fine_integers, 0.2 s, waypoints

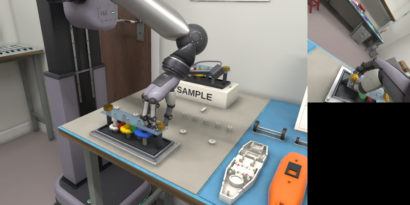R 542 -254 78, 0 0 -100, -31 -95 0, 18, tips 13 23 105, 20 52 105, 5 54 105, -8 35 47. Base. Camera 822 -649 342, -55 73 -40, 80 60 0
54223,-25366,7798,-31004,4891,-23,1783,1305,2276,10463,2019,5221,10523,491,5419,10548,-814,3543,4737,0,0,0

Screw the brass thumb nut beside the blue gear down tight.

54199,-25436,7760,-31092,4594,43,2730,1329,1712,10477,2038,5876,10533,493,5933,10557,-809,3474,4811,12,-10,-2
